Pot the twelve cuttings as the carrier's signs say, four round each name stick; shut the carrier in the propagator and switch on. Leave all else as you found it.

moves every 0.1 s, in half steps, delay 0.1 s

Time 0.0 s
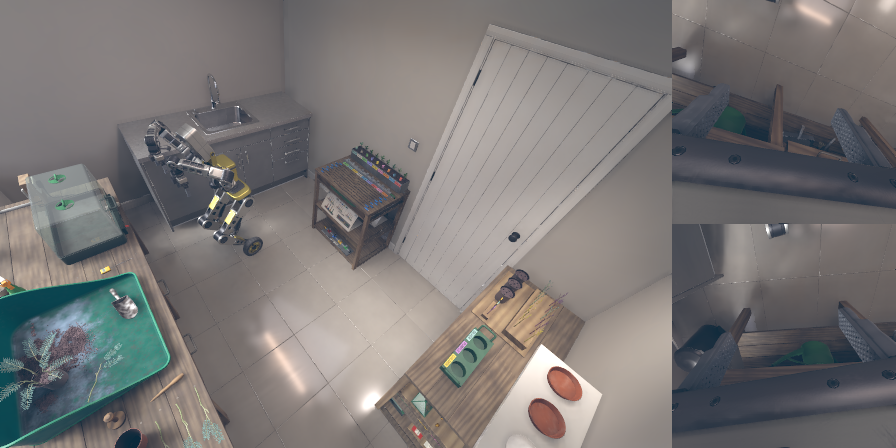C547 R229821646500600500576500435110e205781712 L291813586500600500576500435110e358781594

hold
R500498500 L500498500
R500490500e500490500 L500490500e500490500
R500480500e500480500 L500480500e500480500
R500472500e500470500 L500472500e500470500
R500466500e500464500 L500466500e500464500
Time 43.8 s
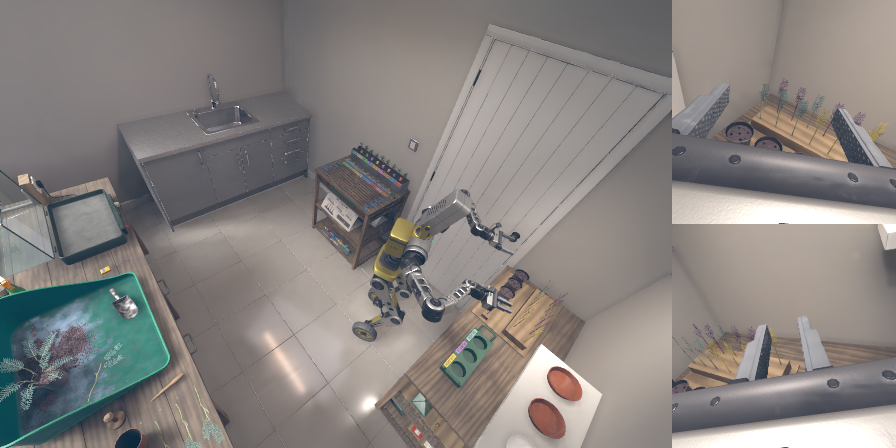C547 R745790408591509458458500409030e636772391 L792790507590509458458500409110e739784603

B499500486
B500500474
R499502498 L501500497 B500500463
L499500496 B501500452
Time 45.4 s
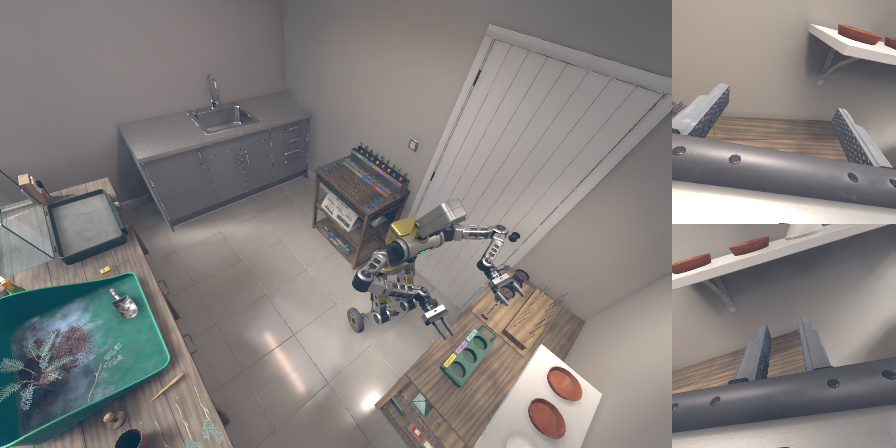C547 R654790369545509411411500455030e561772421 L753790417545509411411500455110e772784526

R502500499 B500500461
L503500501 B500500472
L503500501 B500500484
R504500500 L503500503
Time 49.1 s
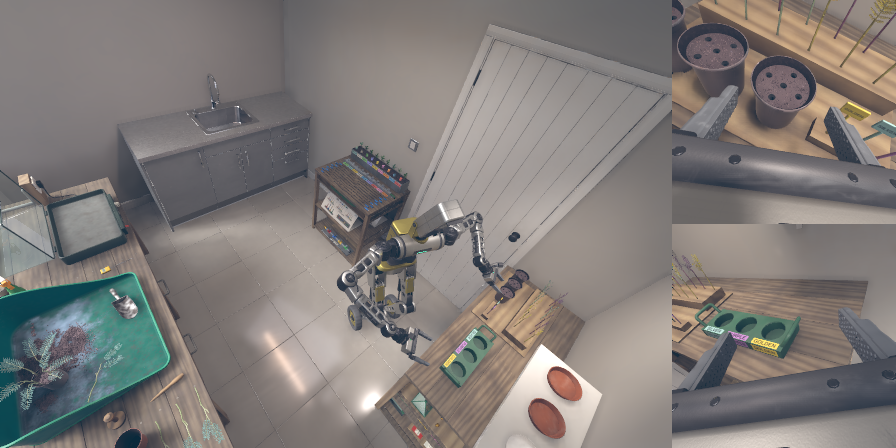C547 R645823364591526468467500406110e545792431 L796852477575550456449500414093e758802570

L525540486e527486466
L533542480e531488453
L540536476e531488453
L539528478
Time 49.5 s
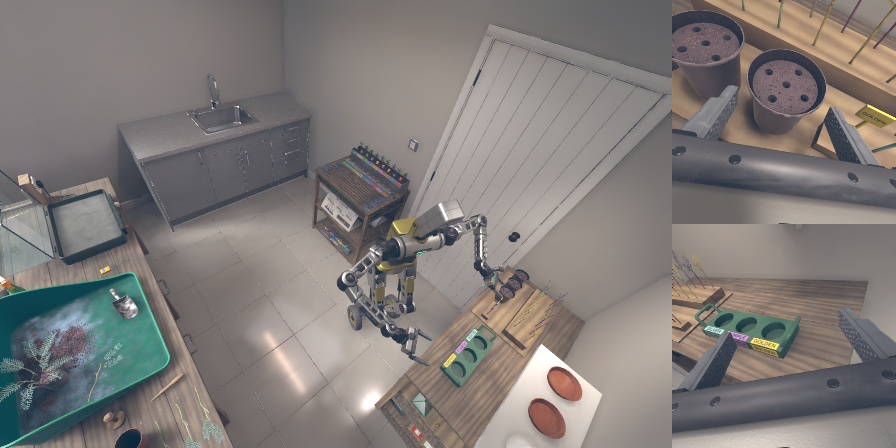C547 R645823364591526468467500406110e545792431 L801860474574550456449500414093e763801563

L531522481
L523516487
L516512492
L509506494
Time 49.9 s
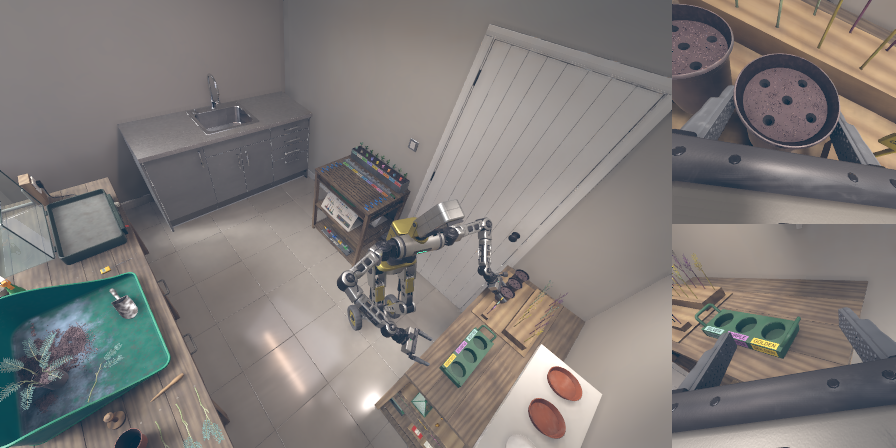C547 R645823364591526468467500406110e545792431 L808865470574550456449500414093e767800556

hold
L500500500
hold
L500500500500500500496
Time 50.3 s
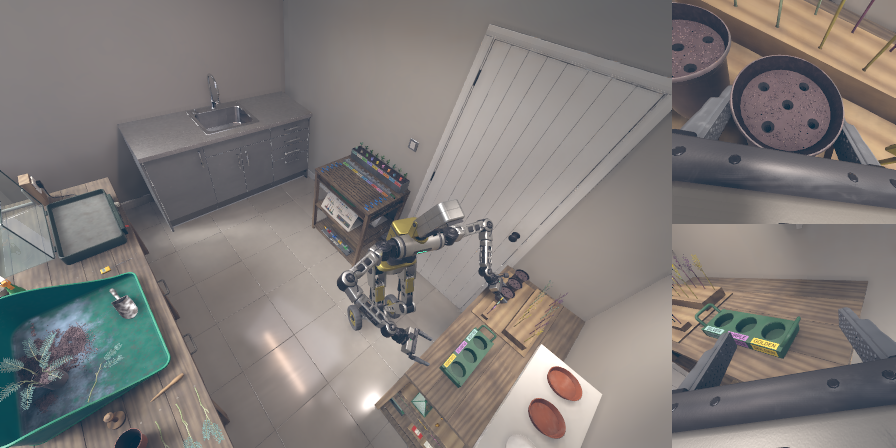C547 R645823364591526468467500406110e545792431 L809866469574550456449500414093e768800555

hold
L500500500500500500496
hold
L500500500500500500496
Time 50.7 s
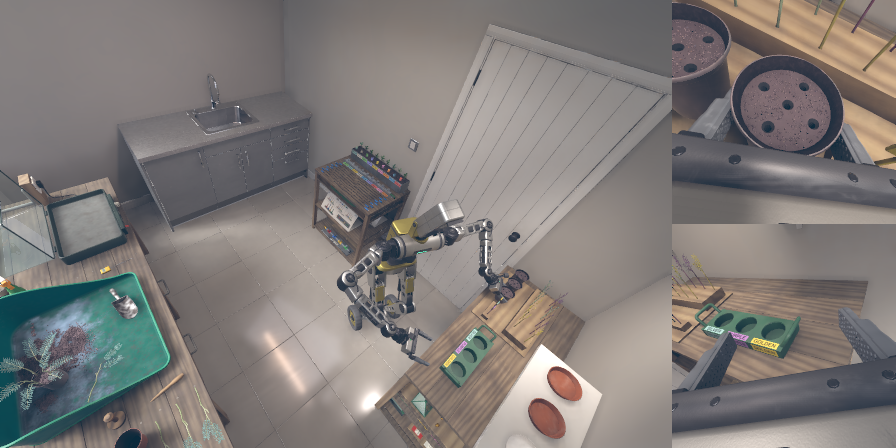C547 R645823364591526468467500406110e545792431 L809866469574550456449500414085e768800555

hold
L500500500500500500496
hold
L500500500500500500496
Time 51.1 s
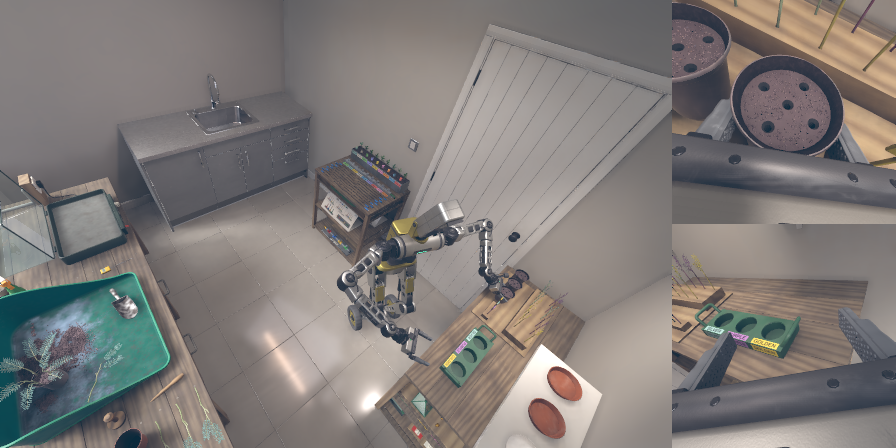C547 R645823364591526468467500406110e545792431 L809866469574550456449500414077e768800555

hold
L500500500500500500496
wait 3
L500498500
L500486500
L500470500
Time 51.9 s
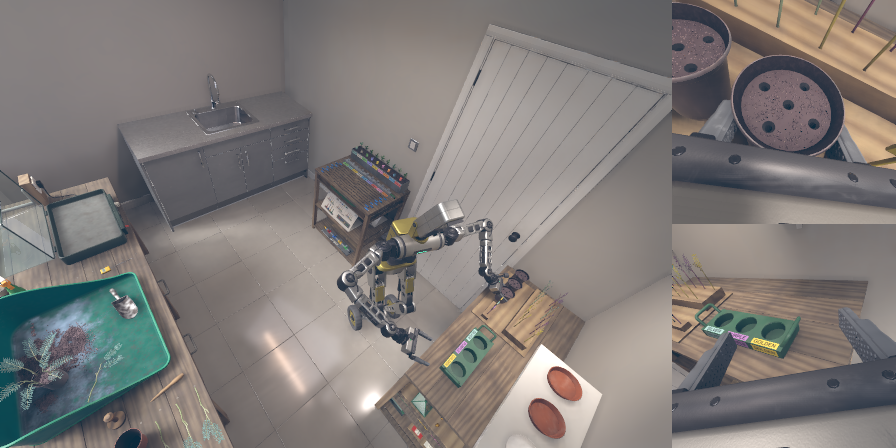C547 R646823364591526468467500406110e545792431 L809866470574550456449500414074e768800555

L500448500
L500430500
L499412498
L497404497
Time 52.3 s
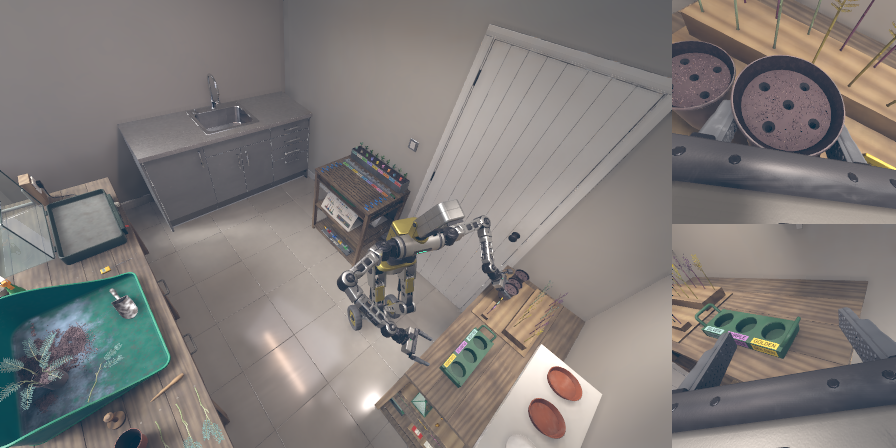C547 R646823364591526468467500406110e545792431 L809854470574550456449500414074e765799560

L488408485499502498500e491504514
L473420470499504498500e503508497
L453446447500508500500
L435476429500512500500
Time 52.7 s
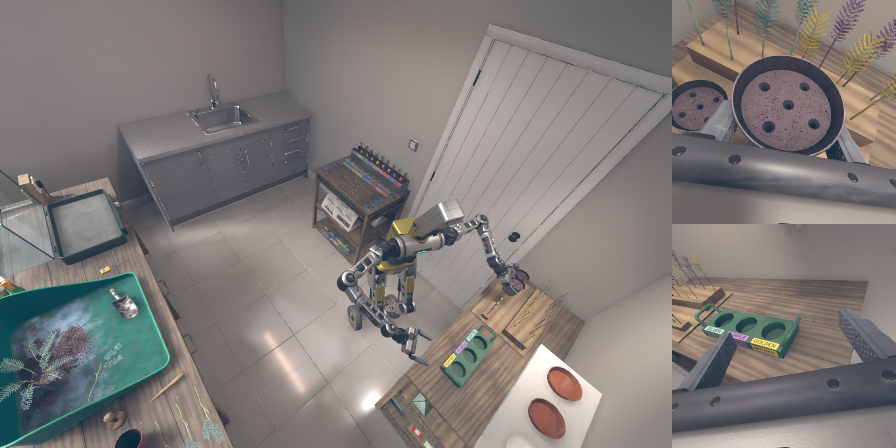C547 R646823364591526468467500406110e545792431 L805836465574550454447500415074e763800563

L425494418500514500500
L421502415500514500500
L421504415500514500500
L421506415500514500500
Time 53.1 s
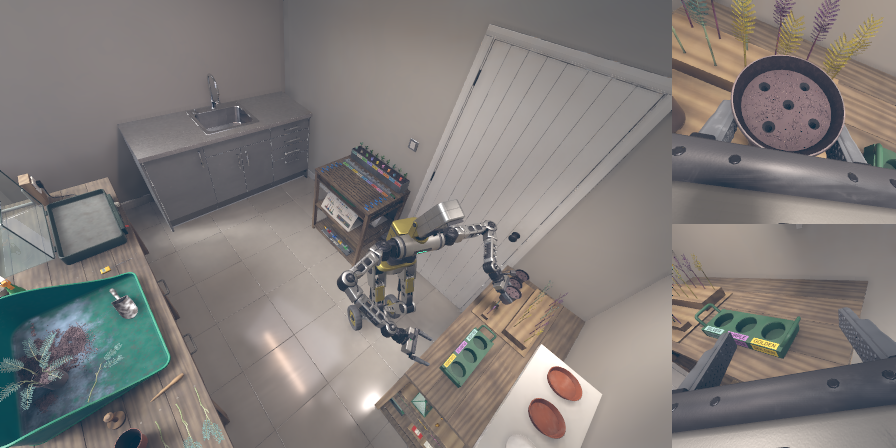C547 R646823364591526468467500406110e545792431 L789834448569550447439500421074e770798548

L421506415500514500500
L421506415500514500500e514494393
Re498506501 L420506418500514500500e501490394
L420504418498514501500
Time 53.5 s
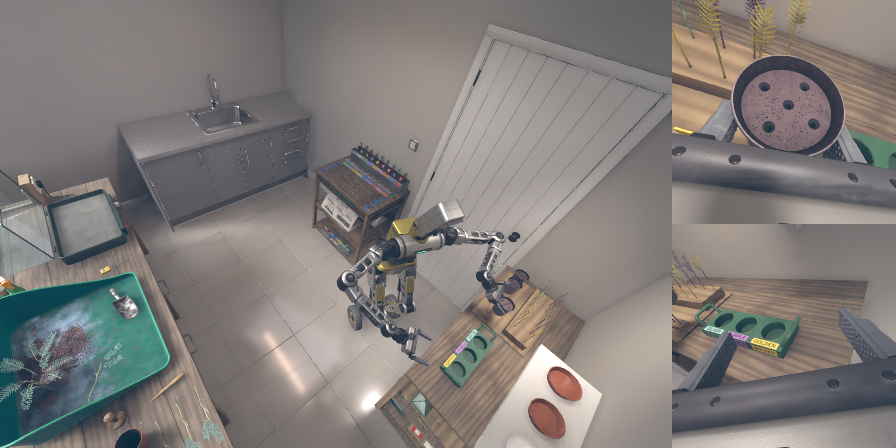C547 R646823364591526468467500406110e545792431 L772836430563550441431500427074e775797526

L419504416498516501500
L421506415500516500500
L422504417500514500500
L420504418500514500500
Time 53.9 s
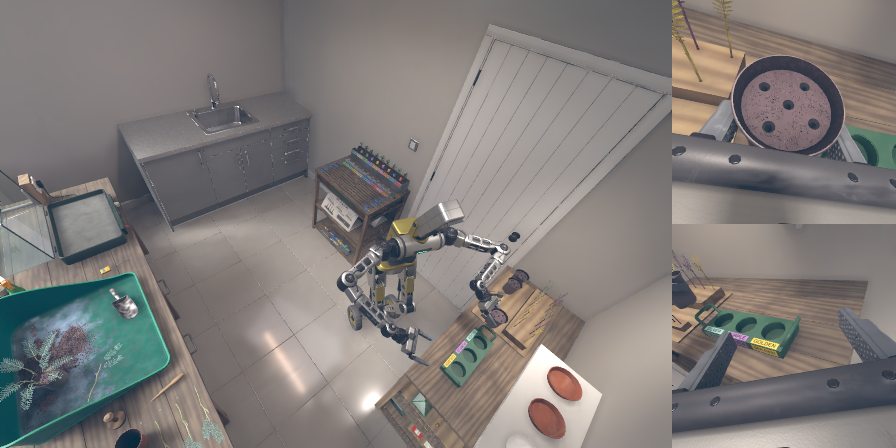C547 R646823364591526468467500406110e545793431 L755837412556550434424500435074e772796503

L420504418500514500500e458498411
L419504416500514500500e453498413
L419504416500514500500e448500417
L420504418498516501500
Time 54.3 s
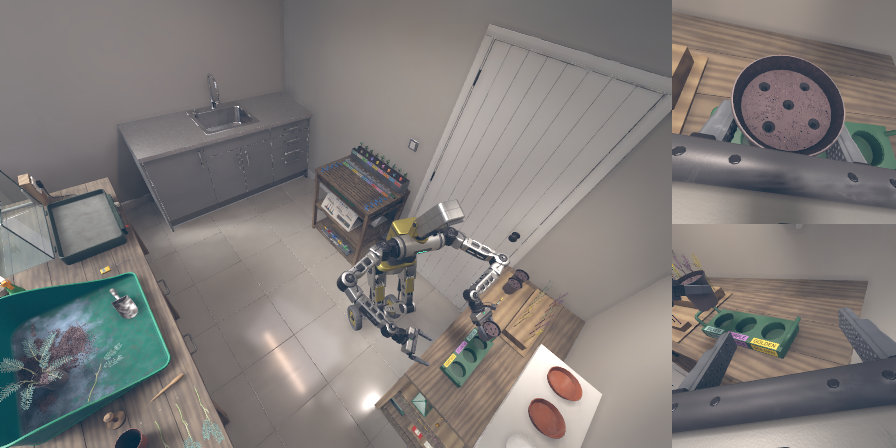C547 R646823364591526468467500406110e545793431 L737838394549551429418500443074e763797484

L420504418498516501500
L420504418500514500500
L420504418499514498500
L423506419499514498500
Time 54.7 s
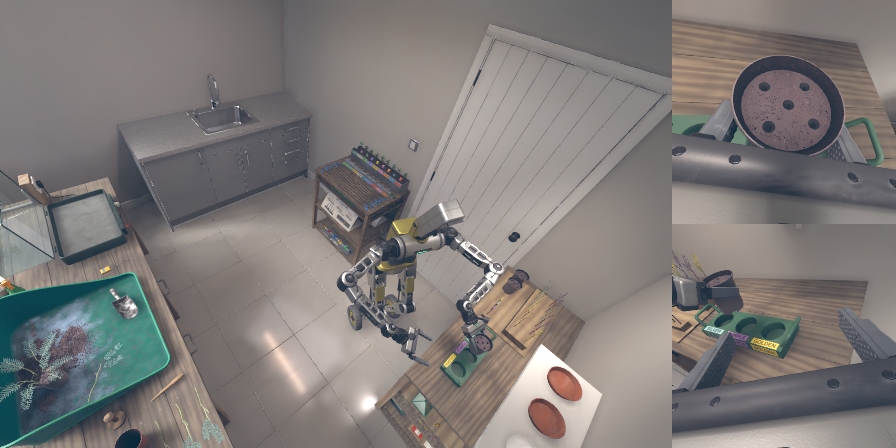C547 R646823364591526468467500406110e545793431 L720840376542550424412500452074e750798468

L427518424500514500500
L435530433500512500500
L454548454498510501500
L474560472
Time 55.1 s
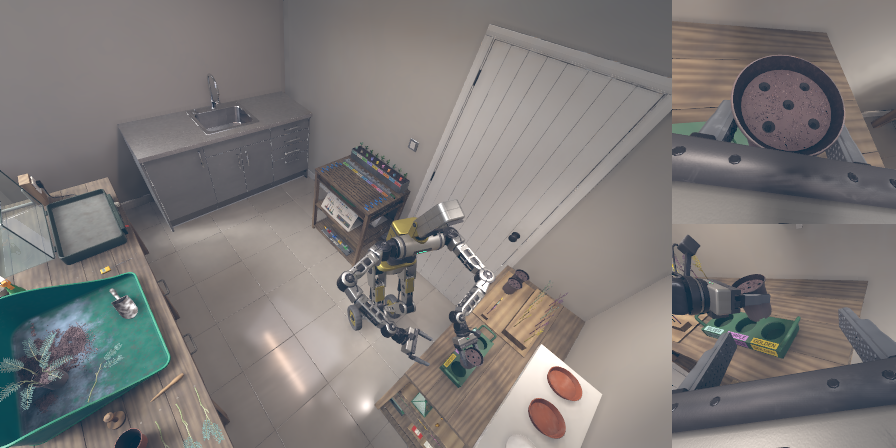C547 R645823364591526468467500406110e545793431 L705844360535550421408500460074e734802458

L491554488
L499538496
L503518501
hold
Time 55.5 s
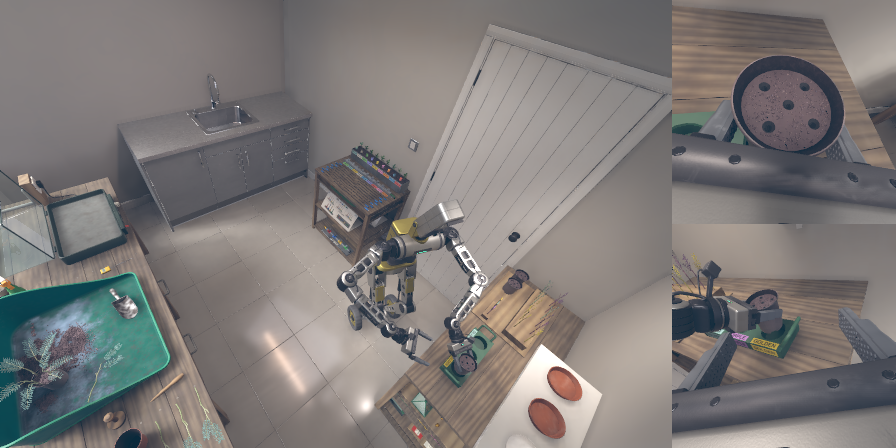C547 R646823364591526468467500406110e545793431 L702855358533550420408500461074e729809456

hold
L500500500
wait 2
L501508502
L501520502
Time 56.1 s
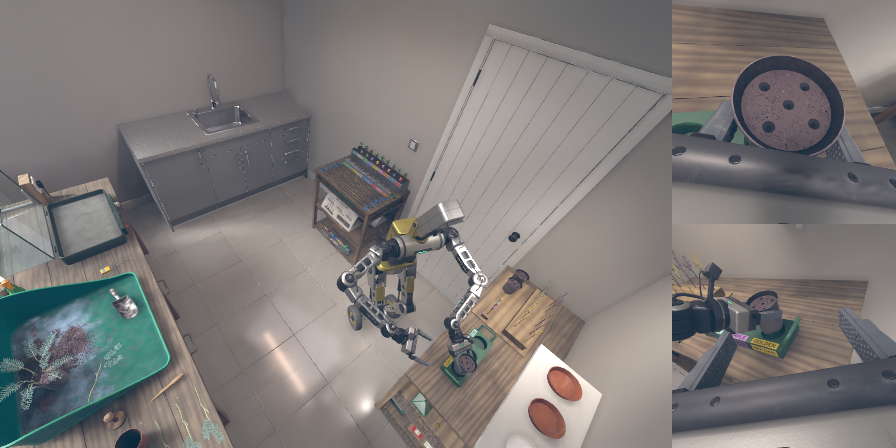C547 R645823364591526468467500406110e545793431 L703855358533550420408500461074e729809456

L501534502
L499538503e491514499
L498538501
L500530500
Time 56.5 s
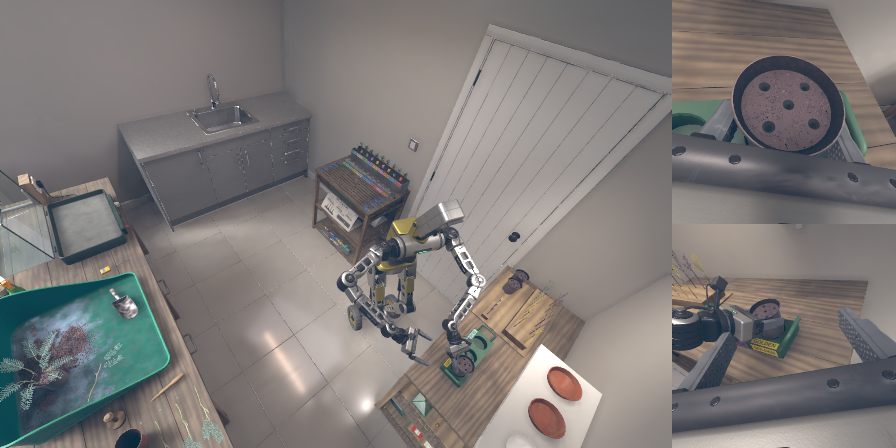C547 R646823364591526468467500406110e545793431 L703862358533550420408500461074e727812456

L500524500
L500518500
hold
hold
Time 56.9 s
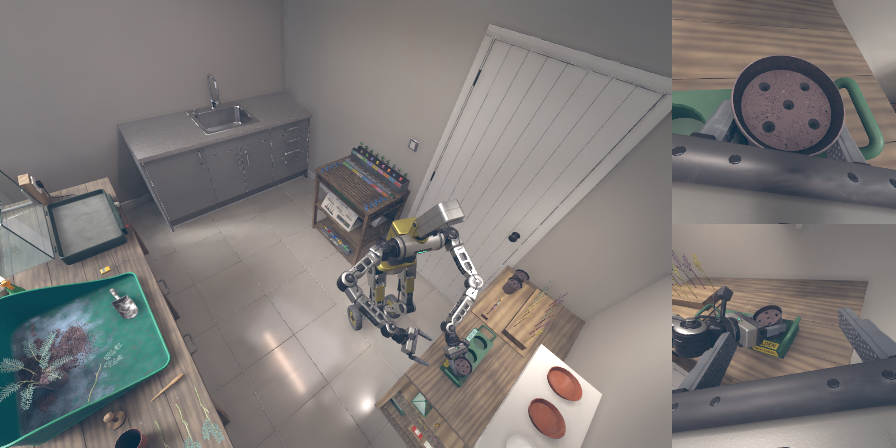C547 R645823364591526468467500406110e545793431 L703867358533550420408500461074e726815456

hold
L501500502500500500516
hold
hold
hold
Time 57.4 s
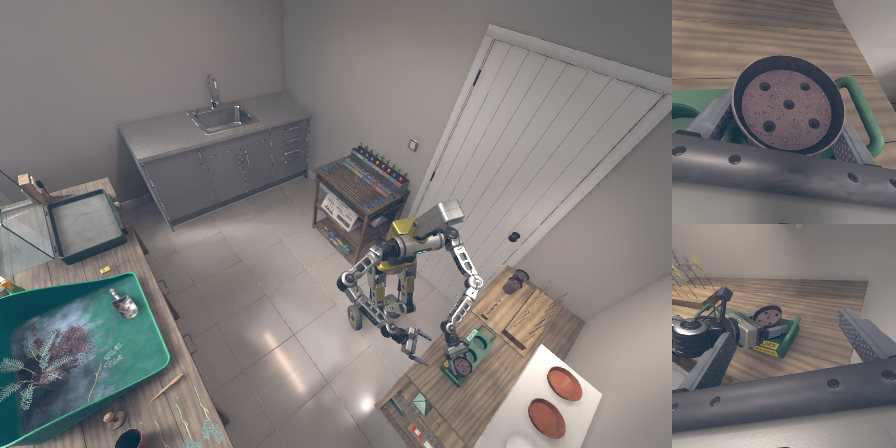C547 R645823364591526468467500406110e545793431 L703867358533550420408500461090e726815456

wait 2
L498496505
L493490516
L486480531
L477468550
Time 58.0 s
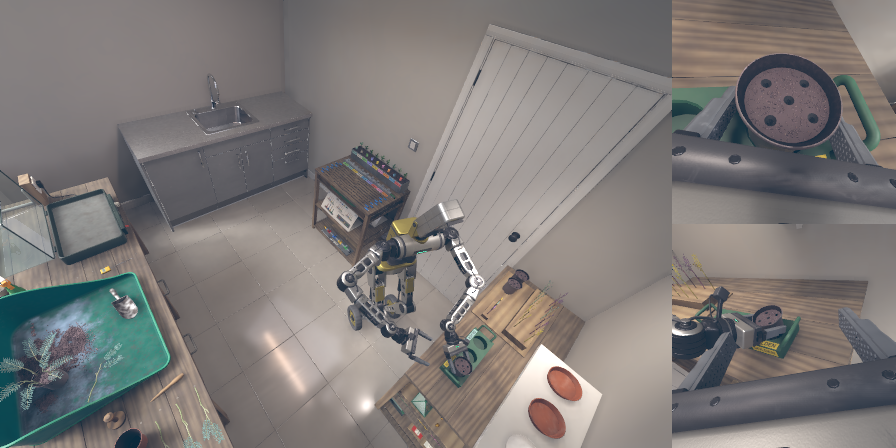C547 R645823364591526468467500406110e545793431 L702866361533550420408500461090e727814456

L481462566
L493460576500498500500
L522466577500496500500
L554474576499492498500
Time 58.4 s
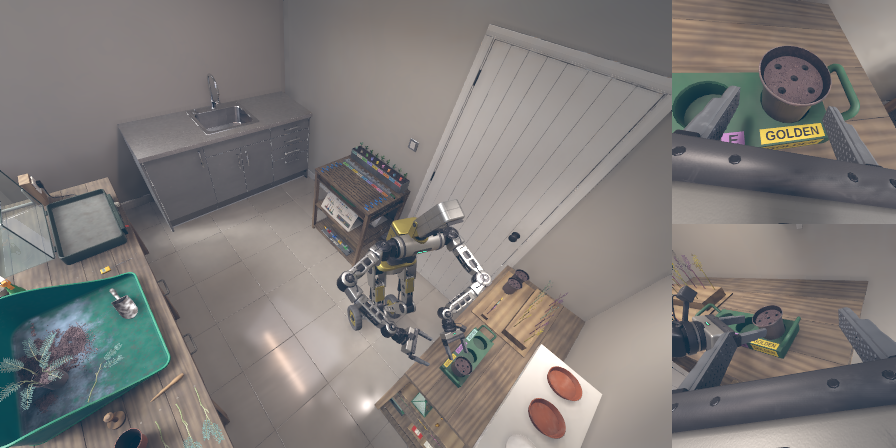C547 R645823364591526468467500406110e545793431 L699858375534550420408500461090e735811459

L577482575499490498500e573478549
L583484575499490498500e574478557
L586484576497490499500e570480563
L588484575497490497500e567486570
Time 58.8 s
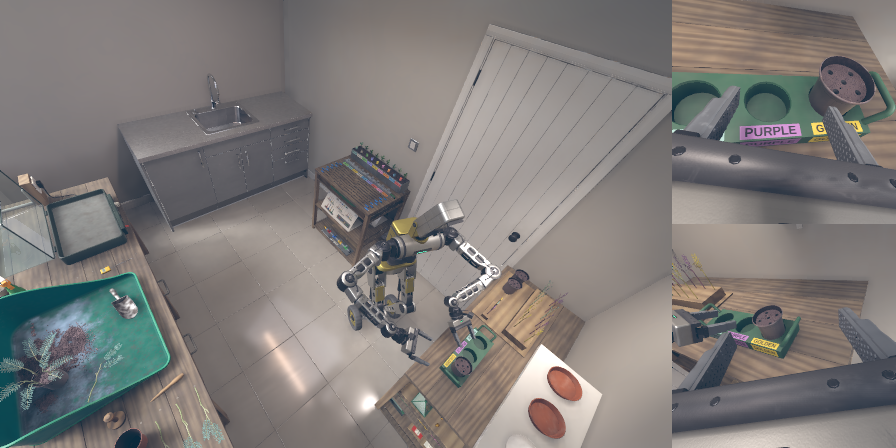C547 R645823364591526468467500406110e545793431 L715853391539548422411500455090e750806469

L588486575497488497500e562486575
L587484573499488498500e558488582
L585484574499490498500e552488589
L585484574497490499500e546488596
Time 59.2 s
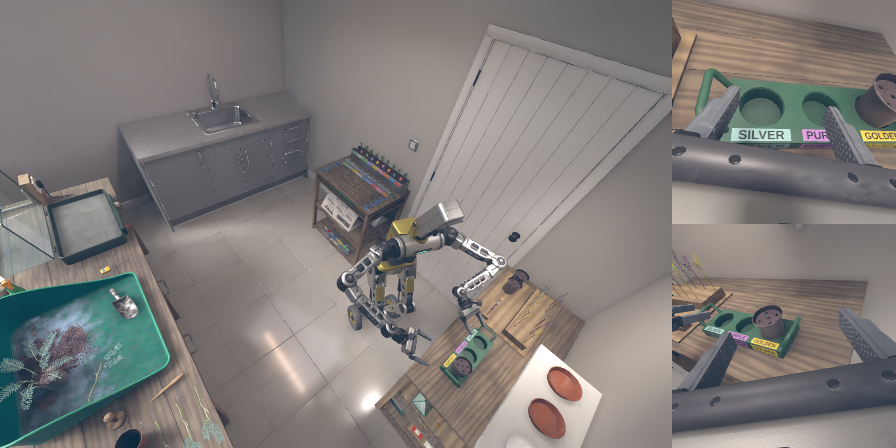C547 R645823364591526468467500406110e545793431 L733850407546546424414500448090e764803485

L585484574497490499500e540486602
L583484575499490498500e531488606
L583484575499490498500e523490613
L586484576497490499500e512490618
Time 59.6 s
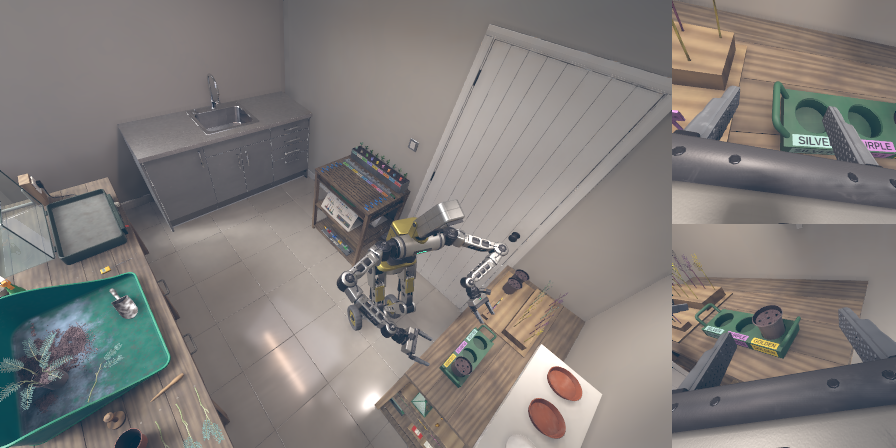C547 R645823364591526468467500406110e545793431 L751846423551545427418500443090e773800507

L584486577497490499500
L581490580499488498500
L580494582500488500500
L576498584500488500500
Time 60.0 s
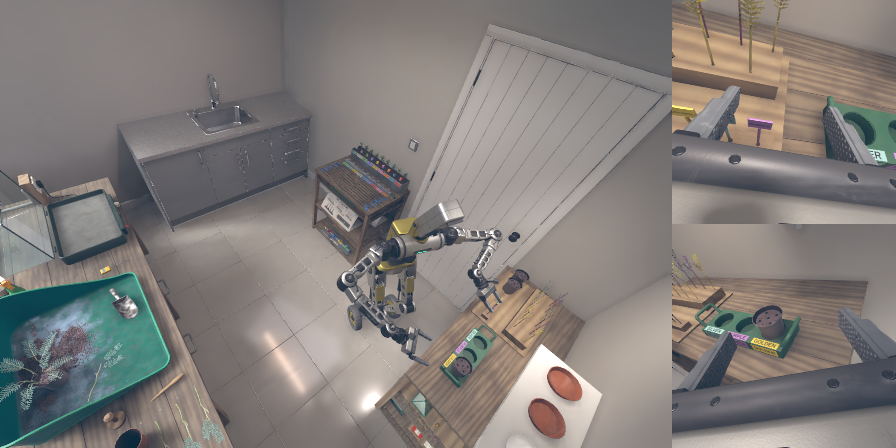C547 R645823364591526468467500406110e545793431 L769844440557544431423500436090e774799534

L573500587500488500500
L570504591501486502500
L567508594503486503500e445500599
L565512595503486503500e442500587
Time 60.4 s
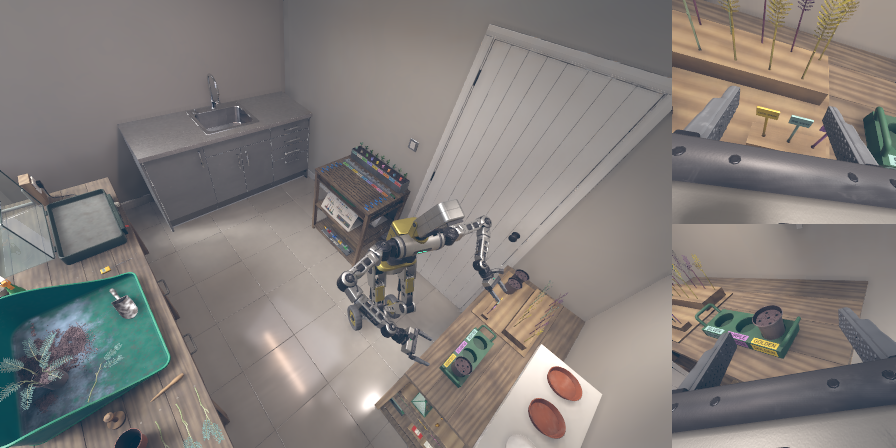C547 R645823364591526468467500406110e545793431 L785844459563544436429500429090e766798558

L565512593503486503500e442496577
L565512595503486503500
L565512595503486503500
L565512595503486503500
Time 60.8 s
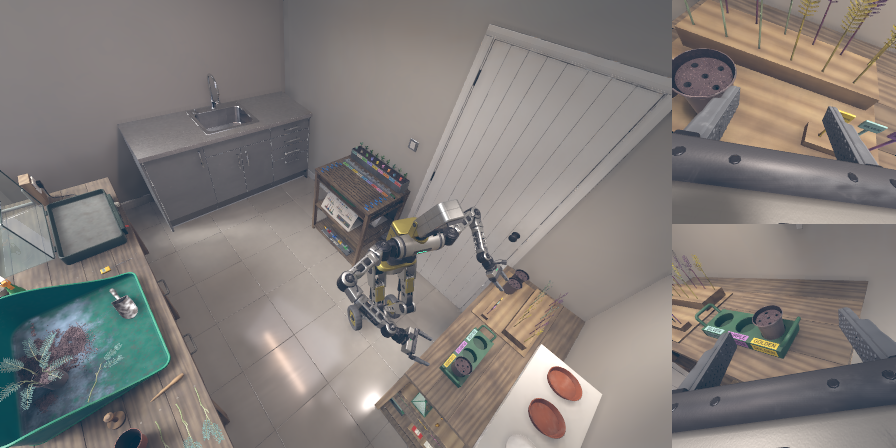C547 R645823364591526468467500406110e545793431 L799847479568547444437500423090e754797576

L561512583503486503500e463486532
L554516567501488504500e477496518
L546516540501492502500e492502507
L535516512
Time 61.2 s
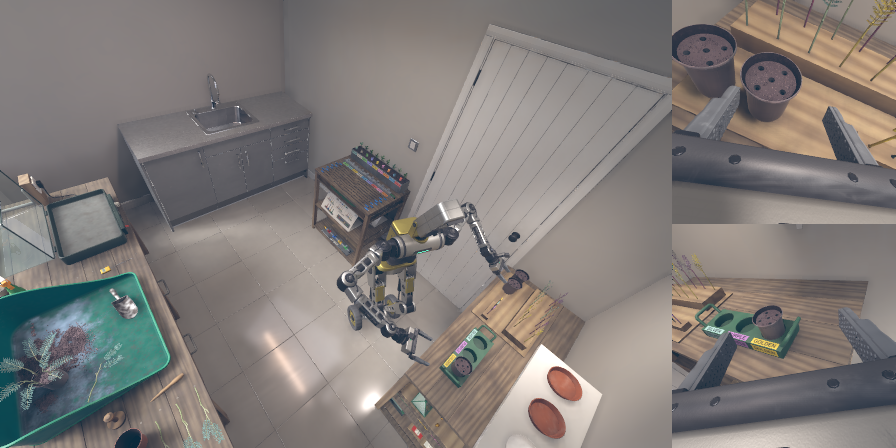C547 R645823364591526468467500406110e545793431 L812850495572550451444500417090e746794583

L522512496
hold
hold
hold
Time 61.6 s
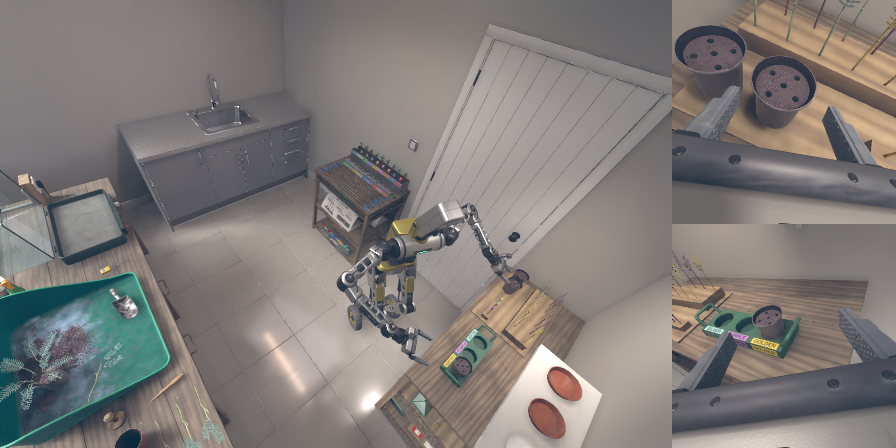C547 R646823364591526468467500406110e545793431 L816852495572550452444500417090e747795581

hold
L505508496500500500503
L510518494
L519532488
L525542486
